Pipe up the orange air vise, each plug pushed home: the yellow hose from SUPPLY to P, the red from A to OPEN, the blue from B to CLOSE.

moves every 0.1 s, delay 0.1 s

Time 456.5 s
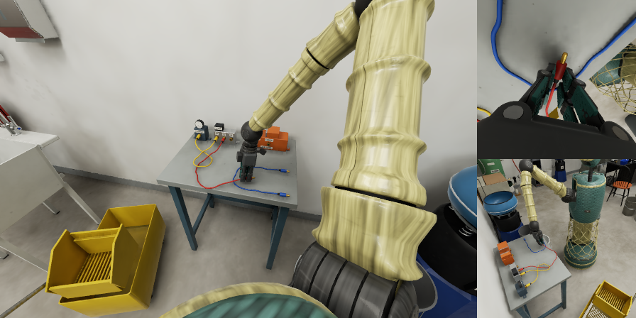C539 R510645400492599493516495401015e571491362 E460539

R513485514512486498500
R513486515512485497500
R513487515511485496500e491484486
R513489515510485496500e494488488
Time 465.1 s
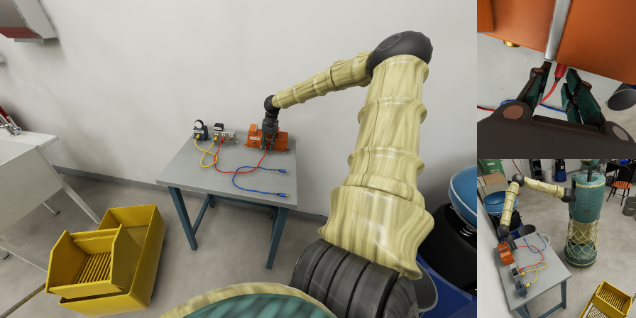C539 R542641454498600492597500477030e596520370 E460539

R499476485503505499503e510484484
R501479483505509499506
R504488484507512499500
R504495487508515499510
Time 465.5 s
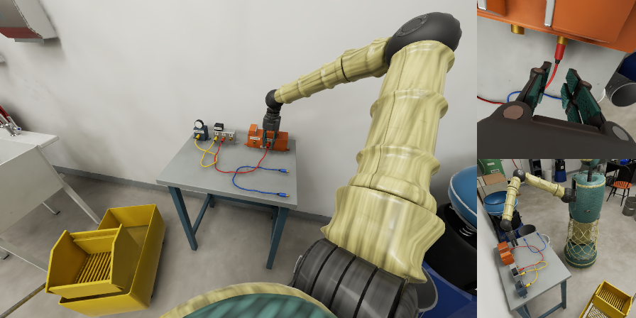C539 R543632449498600498594501467030e599512364 E460539

R505497488508516499500e481465485
R507497488509515500514e474462484
R507496488509515501500e473465484
R508497487508516501504e472468485
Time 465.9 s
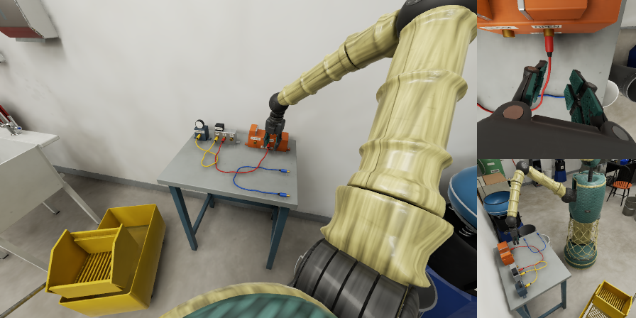C539 R546630444500599512584507447044e594498358 E460539

R507497487508516502500
R505497486507516502503
R505497486506516503500
R506499486506516503503
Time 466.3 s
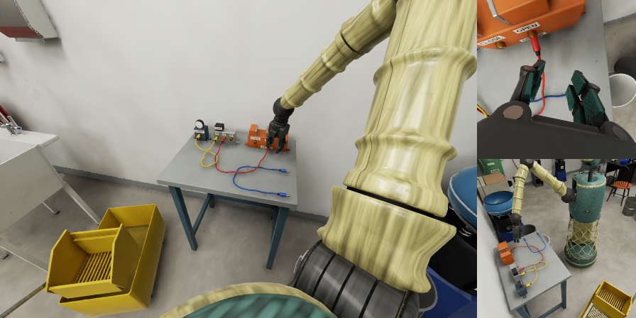C539 R549629439501597523569516429051e582485351 E460539

R507501485505516503500
R506502485503517504500
R506503486502517504500
R507504485501517505500
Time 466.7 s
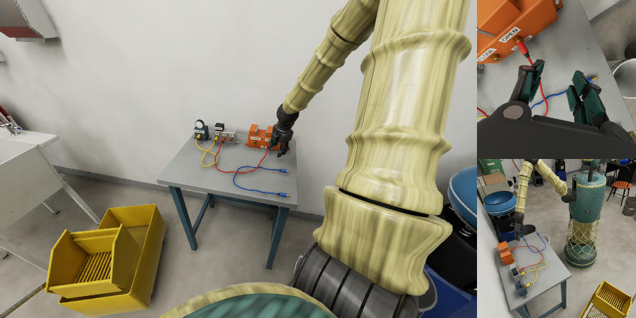C539 R552630433502596530547525416053e569477348 E460539

R507505484500517505500e492496497
R507505485499517505503
R507507485497517504500
R506507485497517504500
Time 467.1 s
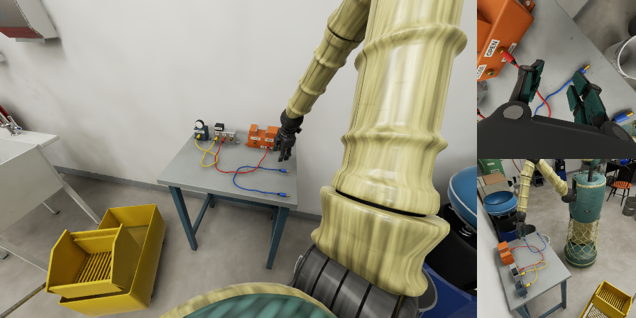C539 R555632426502596529522528406057e564475346 E460539

R506508485497517504500
R507507485497516504500
R507507486497515504500
R505506488497513503500
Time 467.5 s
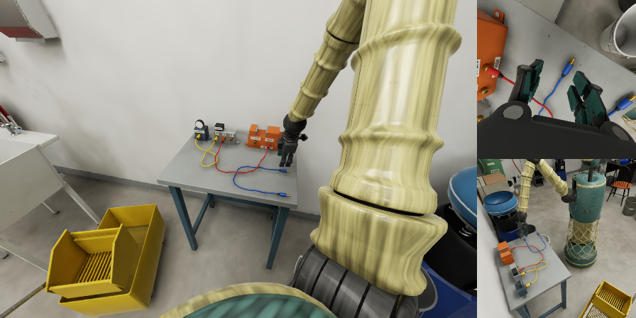C539 R558636420503597524496524403057e562475347 E460539

R503504491498510502500
R501502495499506501500
hold
hold
